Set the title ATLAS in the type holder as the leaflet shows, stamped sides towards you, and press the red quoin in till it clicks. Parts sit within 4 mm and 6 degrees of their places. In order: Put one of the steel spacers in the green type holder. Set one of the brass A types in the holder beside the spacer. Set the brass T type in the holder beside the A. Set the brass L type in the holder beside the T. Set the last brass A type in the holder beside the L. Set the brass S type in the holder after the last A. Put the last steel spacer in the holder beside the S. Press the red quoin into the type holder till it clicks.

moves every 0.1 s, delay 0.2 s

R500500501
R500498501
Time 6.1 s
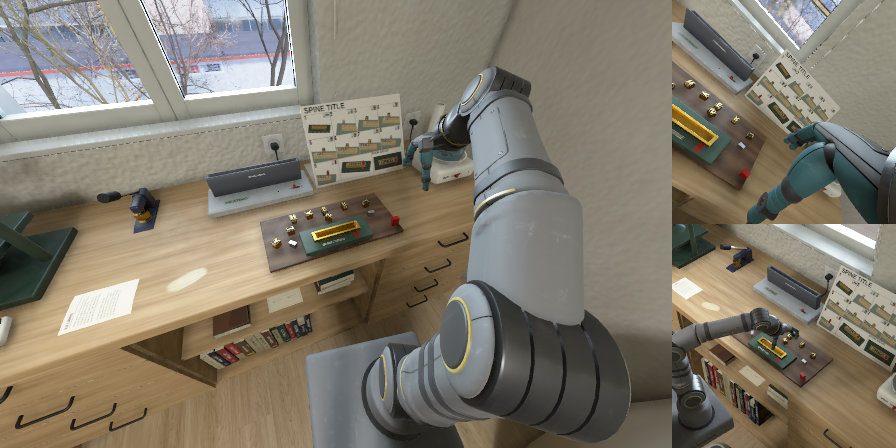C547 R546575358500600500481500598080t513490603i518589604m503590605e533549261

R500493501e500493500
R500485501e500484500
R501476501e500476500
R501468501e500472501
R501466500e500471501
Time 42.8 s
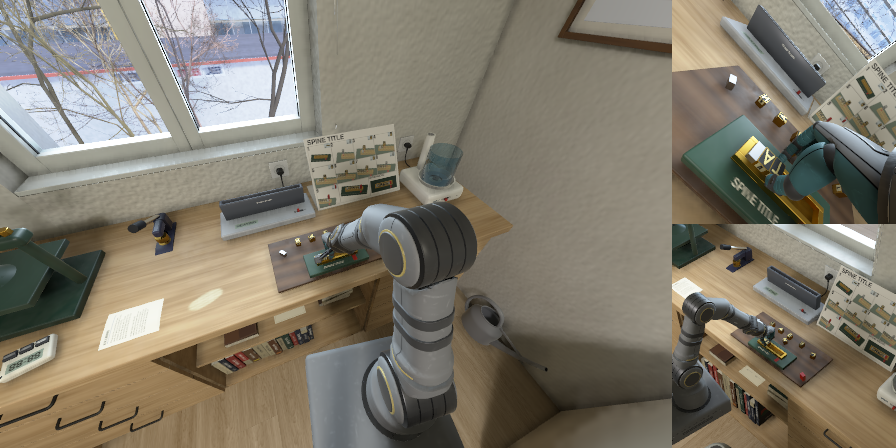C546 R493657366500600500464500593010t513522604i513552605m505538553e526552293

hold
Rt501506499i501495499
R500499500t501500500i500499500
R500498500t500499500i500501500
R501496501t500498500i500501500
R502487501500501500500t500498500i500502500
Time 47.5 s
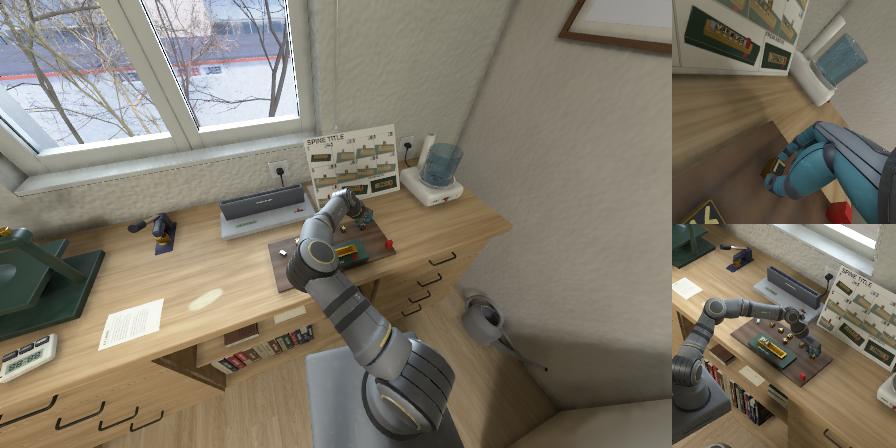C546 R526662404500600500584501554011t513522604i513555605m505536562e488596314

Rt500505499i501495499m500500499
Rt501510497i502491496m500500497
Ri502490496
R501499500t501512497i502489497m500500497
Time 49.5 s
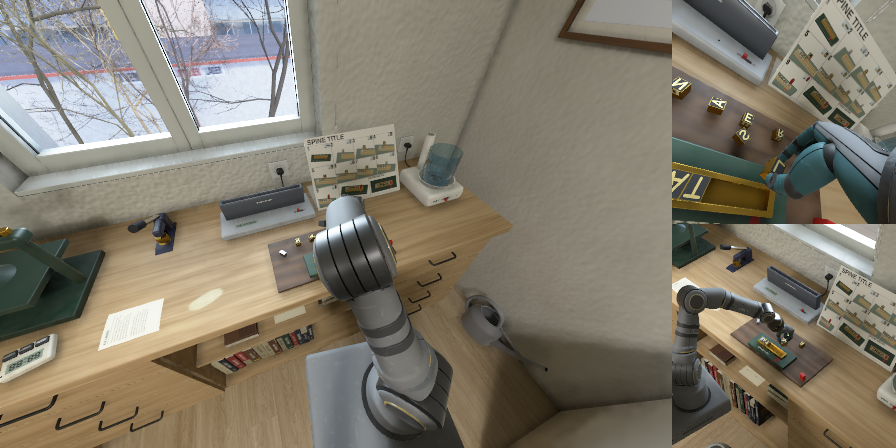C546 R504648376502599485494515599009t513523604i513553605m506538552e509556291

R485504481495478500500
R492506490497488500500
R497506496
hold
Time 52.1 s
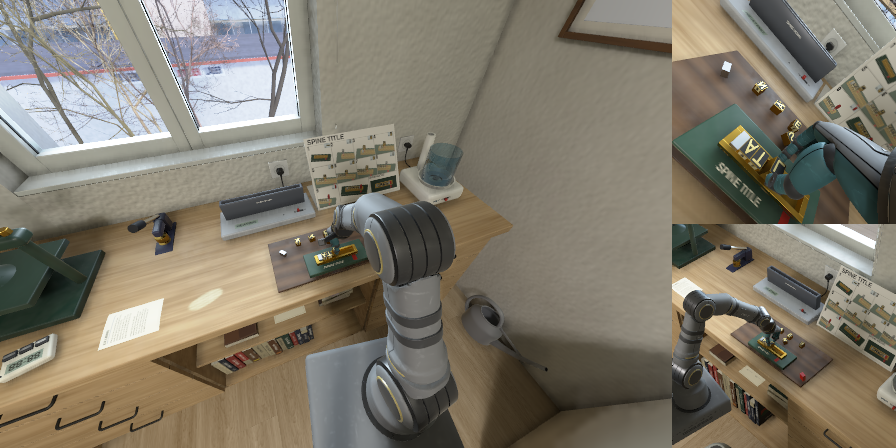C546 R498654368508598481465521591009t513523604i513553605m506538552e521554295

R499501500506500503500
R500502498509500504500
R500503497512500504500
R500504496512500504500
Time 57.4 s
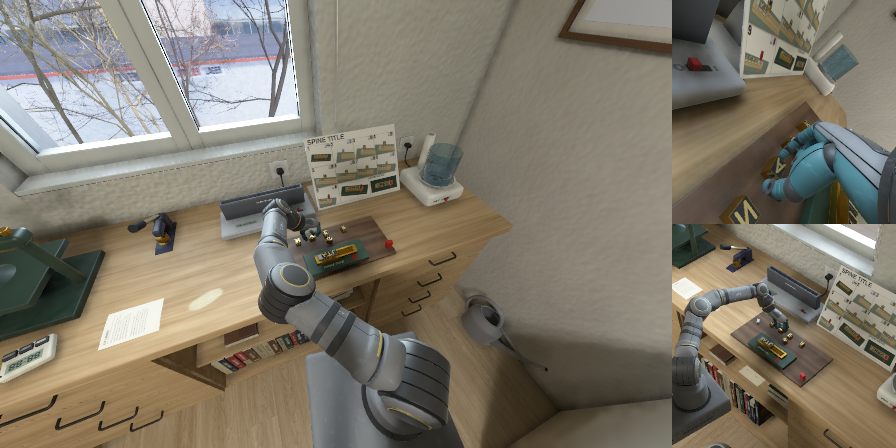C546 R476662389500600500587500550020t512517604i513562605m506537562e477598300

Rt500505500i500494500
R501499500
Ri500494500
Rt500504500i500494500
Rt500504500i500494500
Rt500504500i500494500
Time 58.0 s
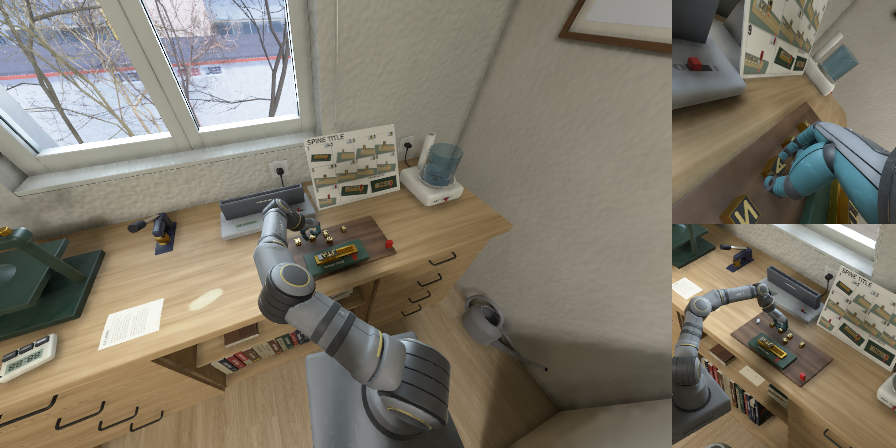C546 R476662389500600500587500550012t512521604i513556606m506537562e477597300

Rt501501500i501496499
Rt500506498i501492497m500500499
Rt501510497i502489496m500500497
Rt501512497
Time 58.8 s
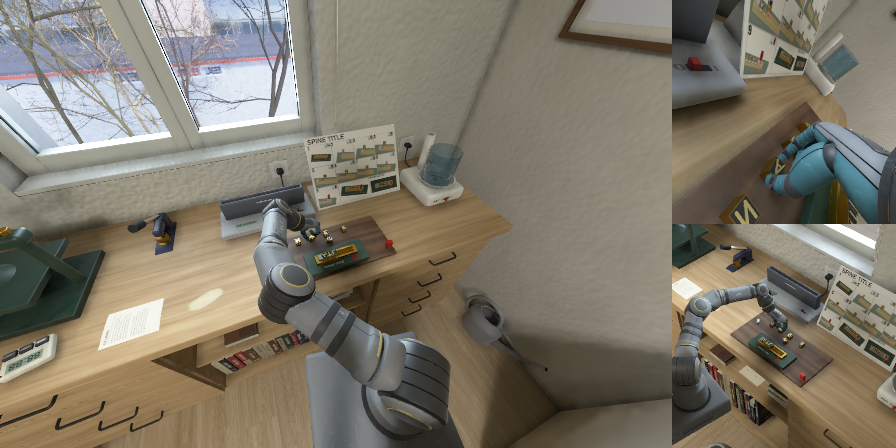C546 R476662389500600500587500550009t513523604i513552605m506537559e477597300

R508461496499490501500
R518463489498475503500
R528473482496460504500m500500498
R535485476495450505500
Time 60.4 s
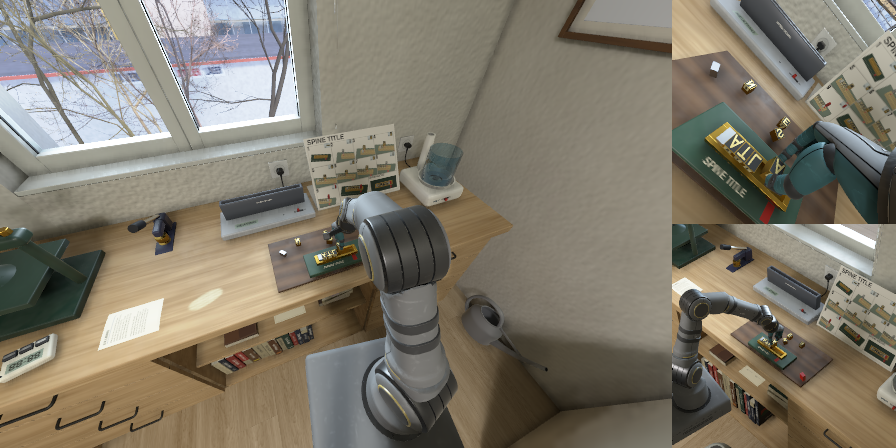C546 R502650370508598481465521591009t513523604i513552606m506538552e519553292

hold
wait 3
R500505502
R500509503
R500511503
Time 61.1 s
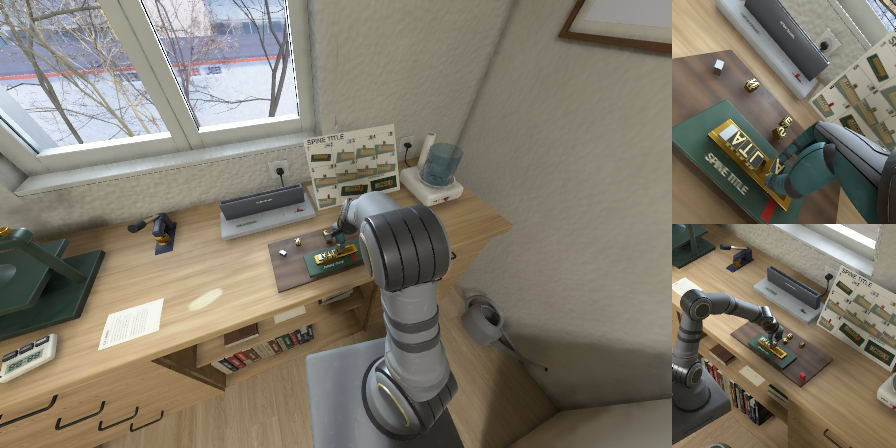C546 R503650369507598480465521591009t513523604i513552606m506538552e519553293

R500510502
R501508501
R500505500
R500503502501500500500
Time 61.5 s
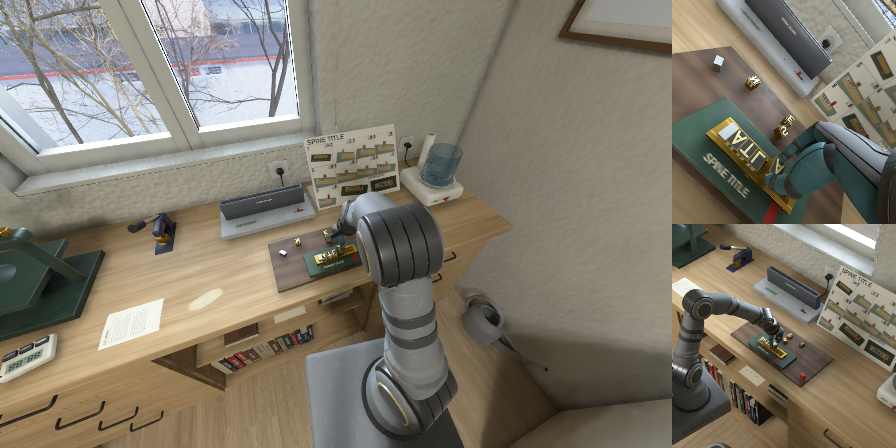C546 R502653370508598480465521591009t513523604i513552606m506538552e518554295

R499501503502500501500
R499501502504500502500
R499501500507500503500
R499502498510500504500
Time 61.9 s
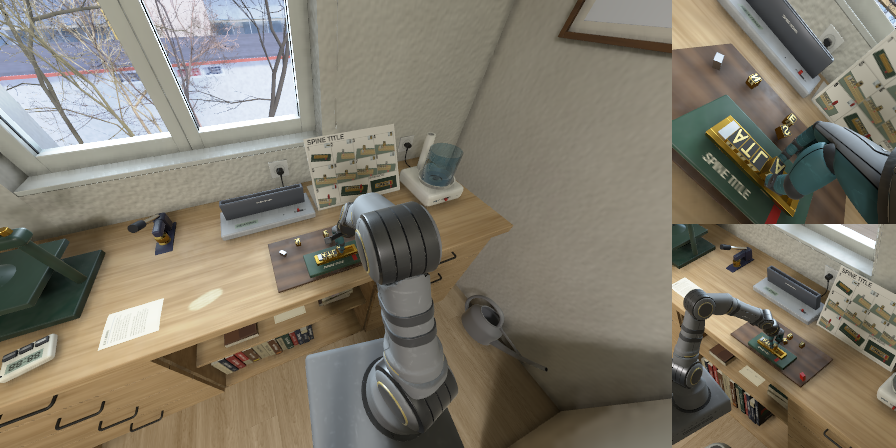C546 R502654370507598481465520591010t513523604i513552606m506538552e518555295

R499504496512500505500
R499506496512499505500
R500505496511500504500
R501503497508500502500
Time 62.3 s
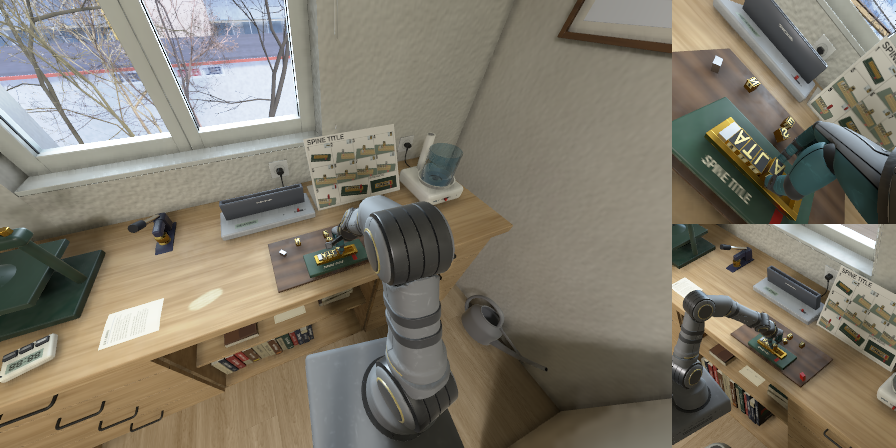C546 R501656370502600493464507593010t513522604i513551605m506538552e524553294

hold
hold
hold
hold
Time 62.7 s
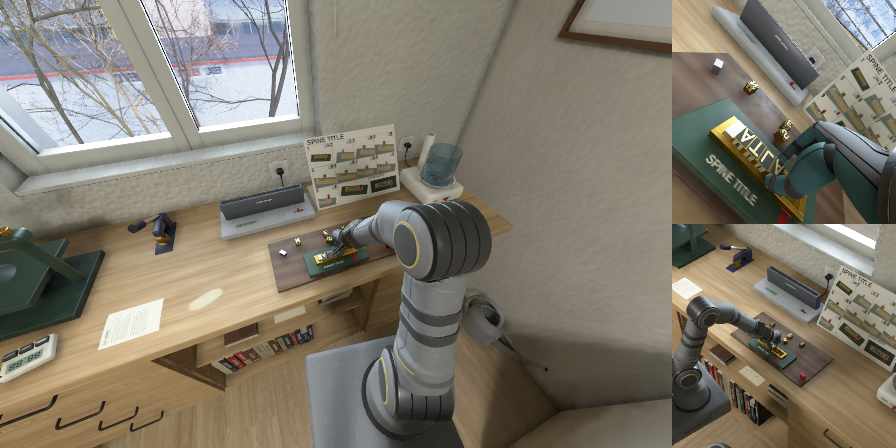C546 R501656369500600500464500593010t513522604i513552605m506538552e531553295

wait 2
Rt501507499i501495499
Rt500501500i500499500
R500499500t500499500i500501500
R500497500t500498500i500501500
R500491501500502500500t500498500i500502500
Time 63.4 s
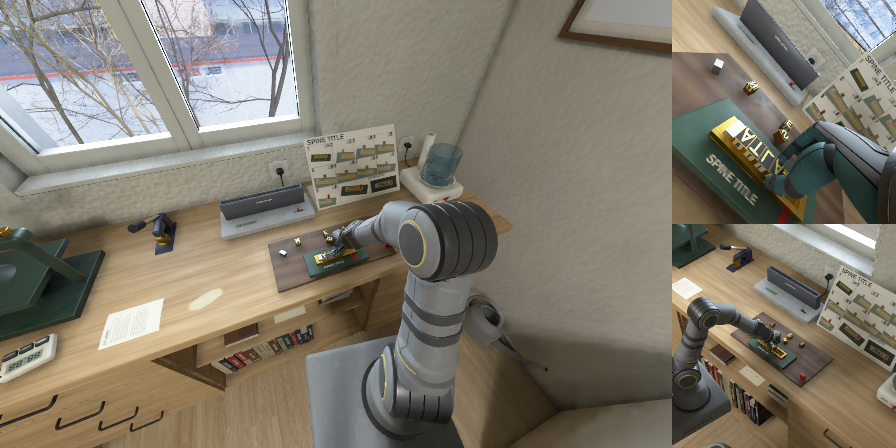C546 R501656369500600500464500593011t513521605i513552606m506538552e532553295

R500483501500503500500t500498500i500503500
R499481502500507500500t500494500i500508500m500500502
R499484503500513500500t500496500m500498506
R498489505499519500500t500498500m500498506
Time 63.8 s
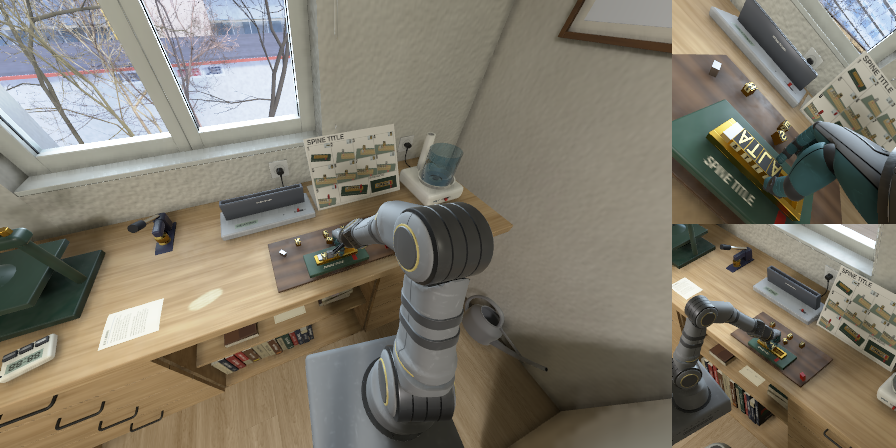C546 R501654369500600500465500594015t512519605i513555606m506538552e527551291

R497492507500522500500t500501500m499499506
R497493508500524500500m499500505e452508485
R496495509500532499500e435519481
R495495512501543499500m500500502e414537477
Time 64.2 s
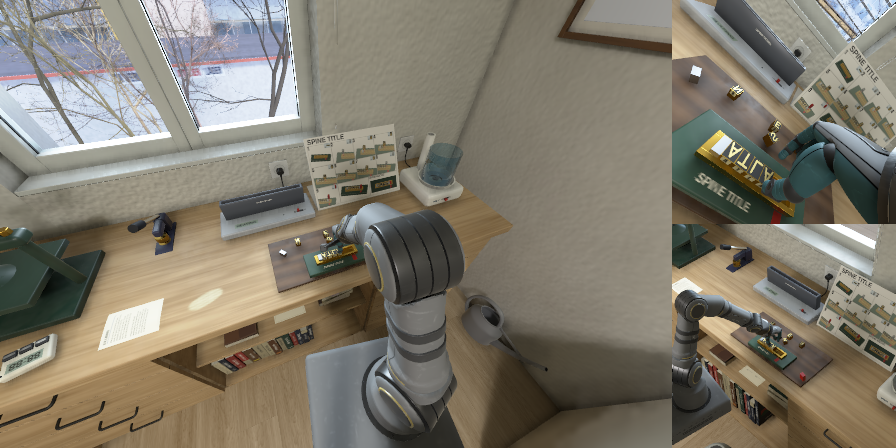C546 R501650370500600499483501599020t512516605i513562606m505536559e514552287

R493494515502552499500e402558475
R490493517503557499500
R489494517503558499500m500501501
R489498517502559499500
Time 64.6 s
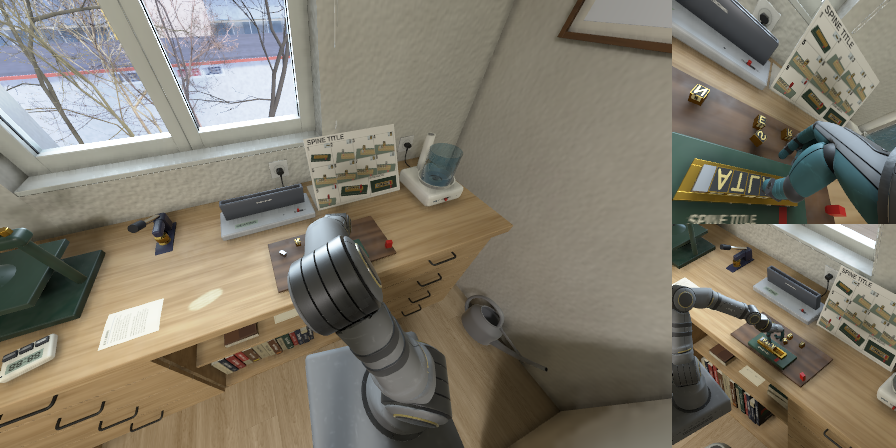C546 R499649374500600498536502593019t512517605i513562606m505536562e488566280

R490501516501559499500
R492502515500560499500
R492504515500560499500
R493505514500559499500
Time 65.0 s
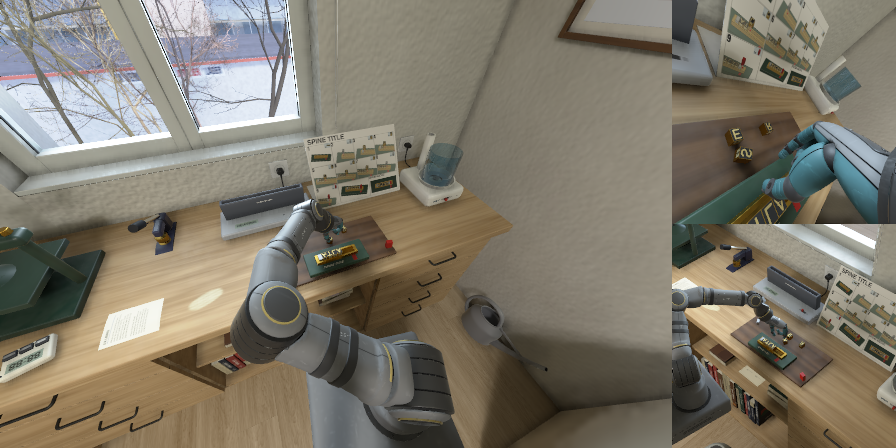C546 R496648379499600500579501561020t512517605i513562606m505537562e474588286

R494510512500552500500
R496515510500541500500
R498516506500527500500
R500515503
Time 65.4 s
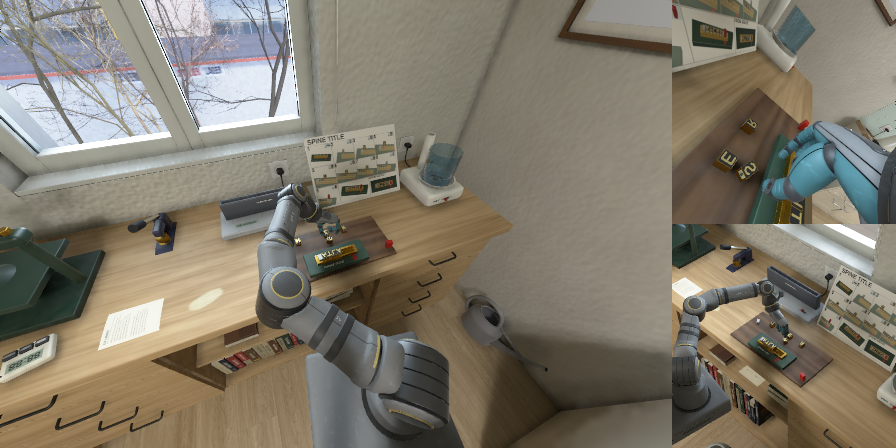C546 R493650383500600500600500504020t512517605i513562606m505537563e478600304

R500510501
R501506500
hold
R501500500500500501500
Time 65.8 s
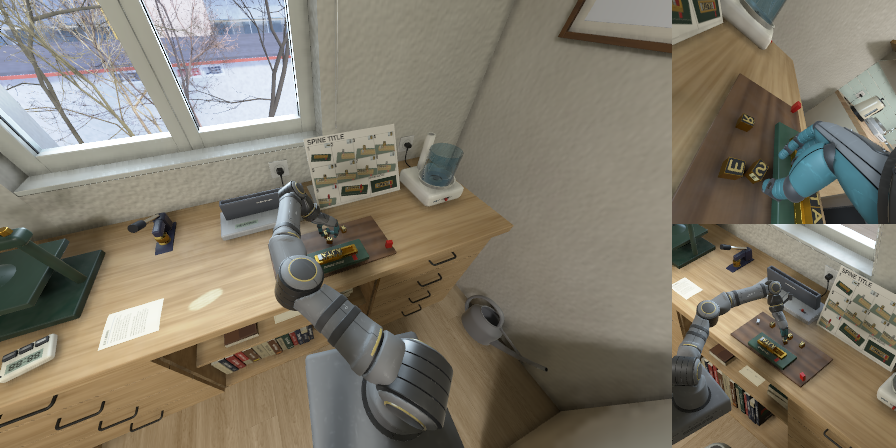C546 R493655384501600500599499486020t512517605i513562606m505537563e481603308

hold
hold
hold
hold
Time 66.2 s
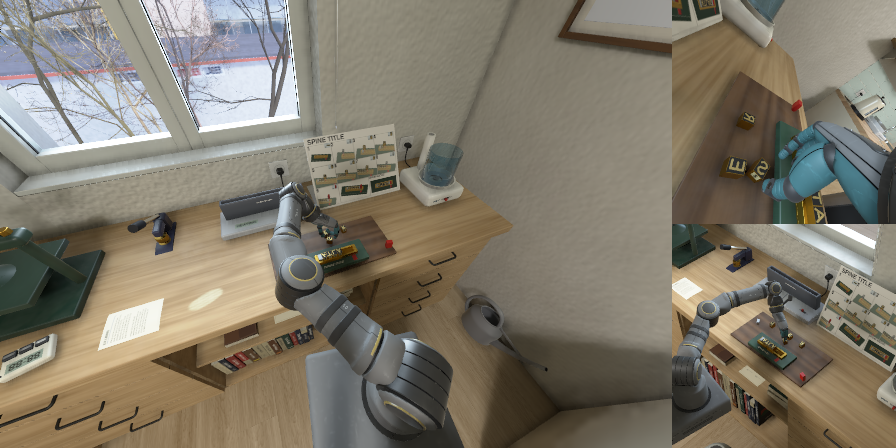C546 R493655384500600500599500486020t512517605i513562606m505537563e481603308

hold
R502505503
R502510505
R502516506
R502519505
R501516503
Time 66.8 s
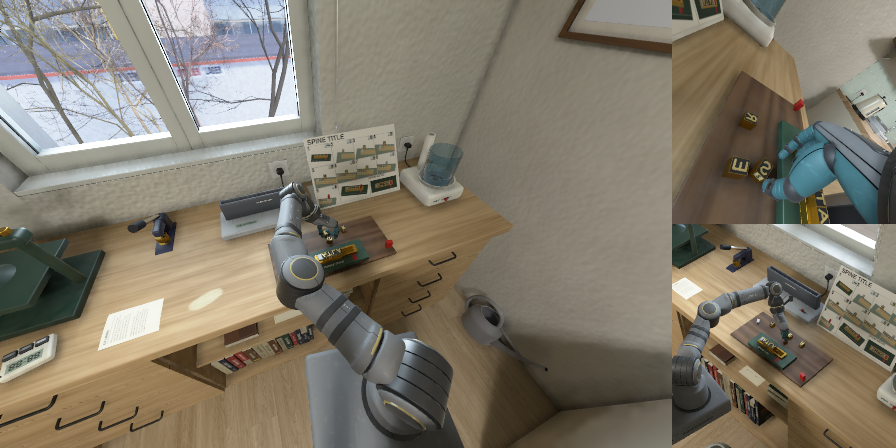C546 R493658386500600500599500486020t512517605i513562606m505537563e482604310

R501511502
hold
hold
hold
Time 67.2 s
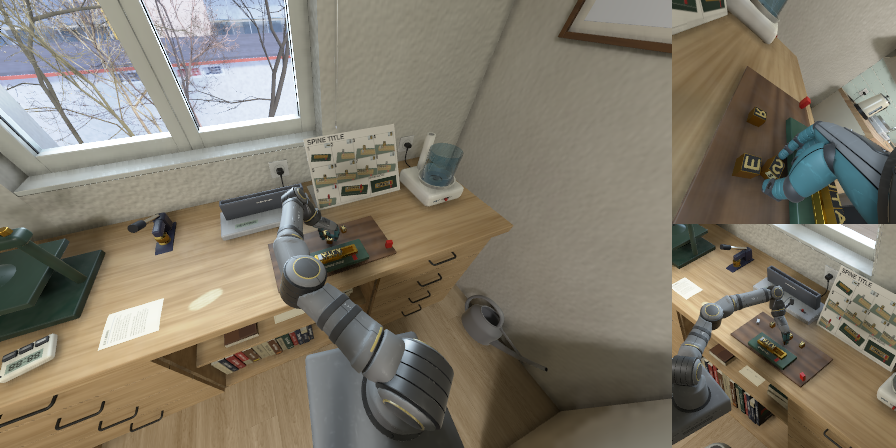C546 R493662386500600500599500487020t512517605i513562606m505537563e482606311

hold
Rt500504500i500495500
Rt500506500i500492500
hold
Rt500505500i500492500
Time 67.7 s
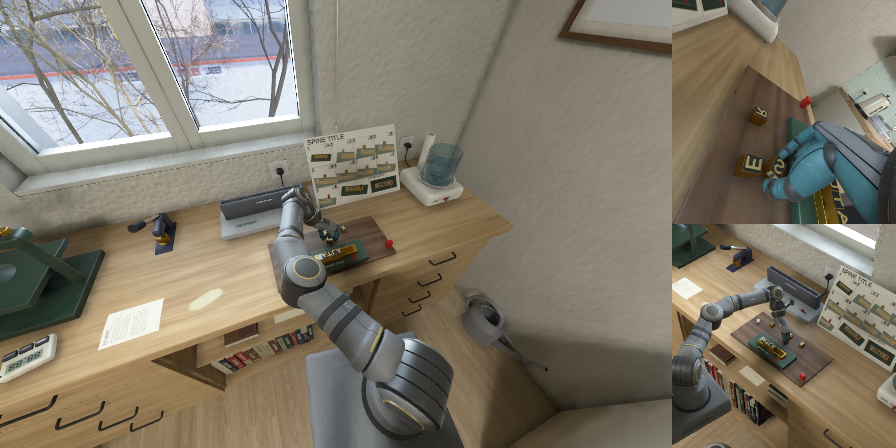C546 R493662386500600500599500486015t513520605i513558606m505537563e482606311

Rt500505500i500492500
Rt500501500i500496499
Rt500505498i501493497m500500499
Rt501510497i502489496m500500497
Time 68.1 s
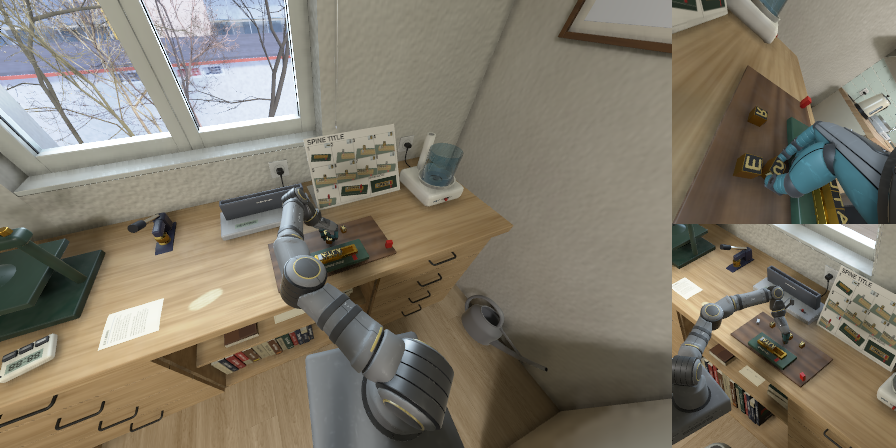C546 R493662386500600500599500486010t512522605i513553606m505537563e482606311

Rt501513496i502488496
R501495500m500500497
R501488500m500500497
R501476500
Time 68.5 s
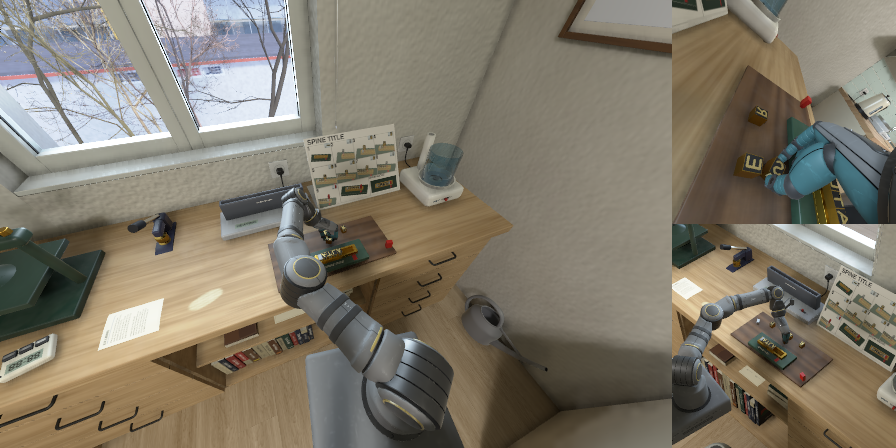C546 R493662386500600500599500487009t513523604i513552606m505537560e482606311

R502466499500496500500m500500497e497485494
R505463496500483502500e486478476
R509467492499467503500
R512476488499454505500m500500498
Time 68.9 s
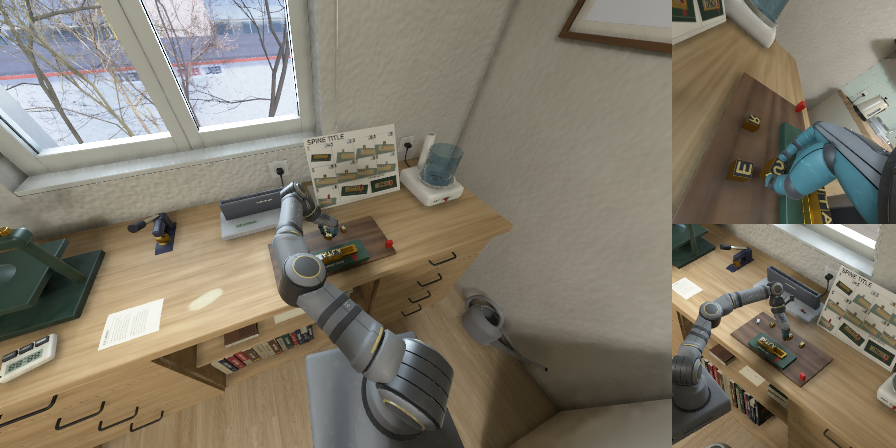C546 R494652386499600500600501495009t513523604i513552606m505537556e481602308

R514485485499446505500
R516493484498443505500
R516498484498442504500m500500498
R516500485497442503500
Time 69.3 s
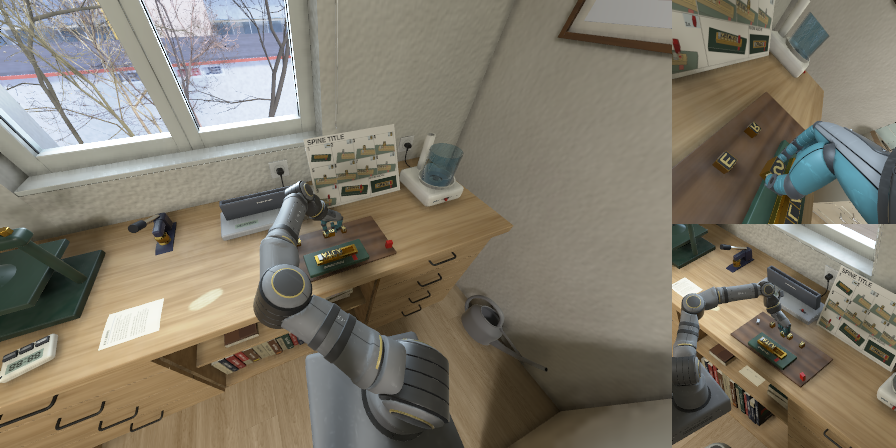C546 R497647382493600496587508549009t512523604i513552606m505537555e476589292

R515501485496442503500
R514501486496441502500
R514501486495441502500
R513500486495441501500e575450511
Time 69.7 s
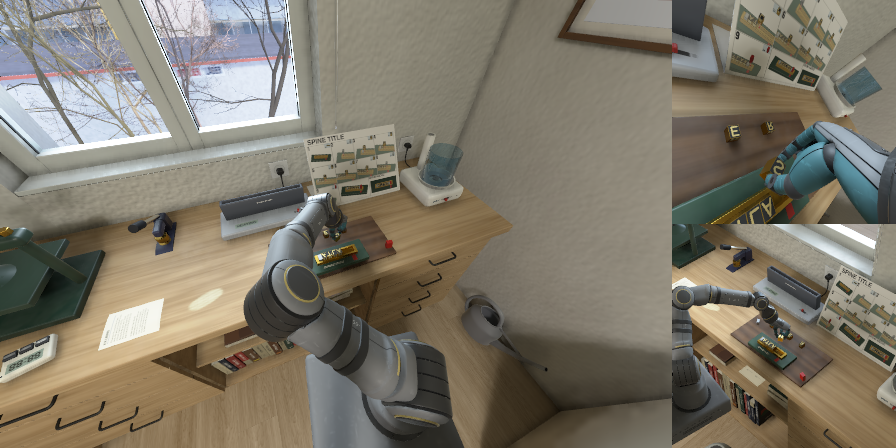C546 R502648377495599488541513590009t512523604i513552606m505537553e486569286

R513499487495443501500e572463513
R510498489496449500500e557477512
R508499492496458500500e540488511
R506502495497472500500e523495509
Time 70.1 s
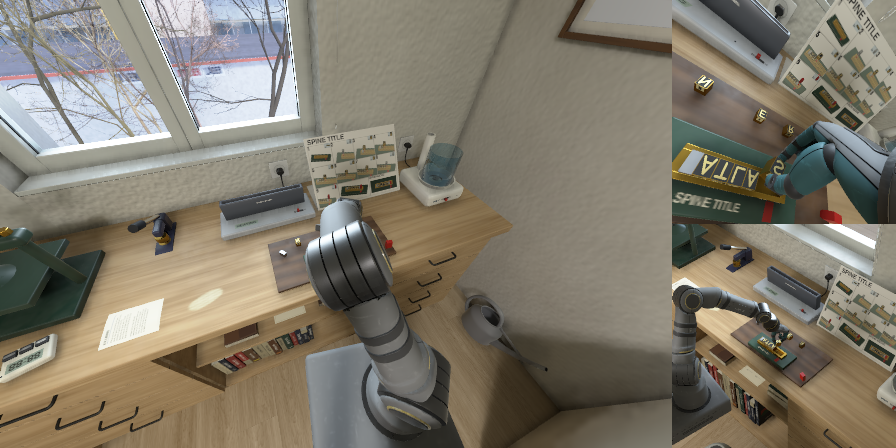C546 R505649373502598482489519598009t512523604i513552606m505537553e508556290

R504505497498484500500e511499507
Re504500505
hold
hold
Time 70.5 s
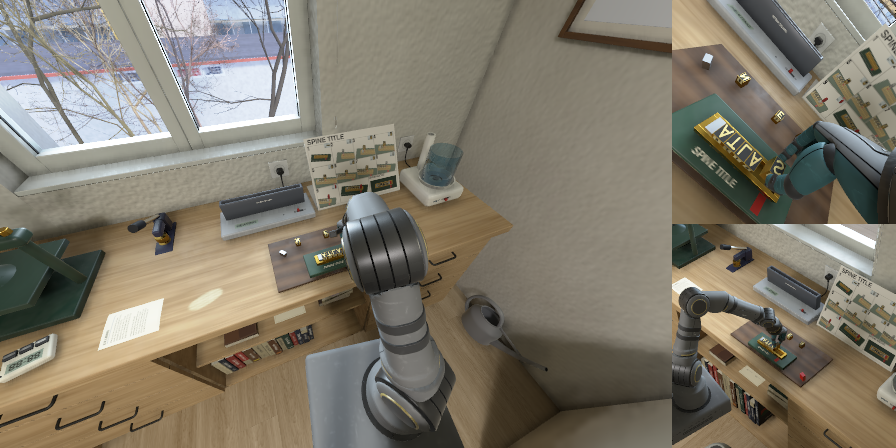C546 R507649371508598480466521592009t512523604i513552606m505537553e514554292

hold
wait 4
R500505501
R500509501
R500512501
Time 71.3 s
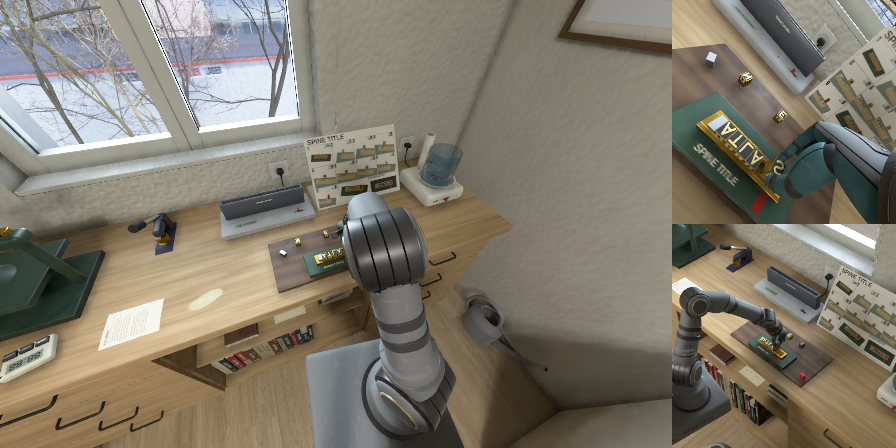C546 R507650371508598480465521591009t512523604i513552606m505537553e514555293

R500510501
R500508501
hold
R499502502501499501500
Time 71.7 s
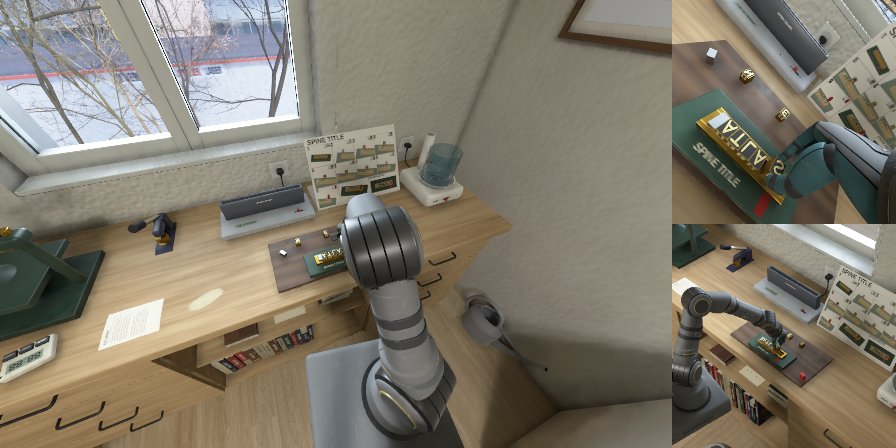C546 R507653371508598480465521591009t512523604i513552606m505537553e513556295

R498501503502499501500
R499501502504499502500
R500502500507500503500
R500502498510500504500
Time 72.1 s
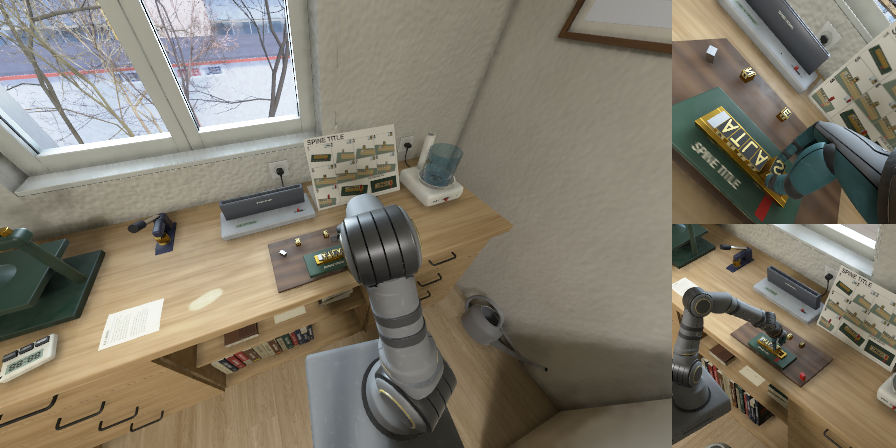C546 R506654372507598481464520591009t512523604i513552606m505537553e513556295

R500503497512500505500
R499504496512500505500
R500505496511500504500
R501504496
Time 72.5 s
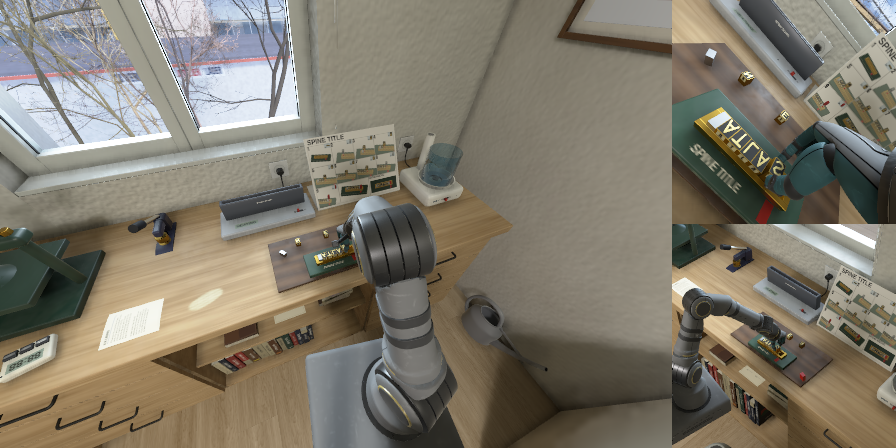C546 R506655372503600492463509593010t512522604i513551605m505537553e520554294

R501503497504501501500
hold
hold
hold
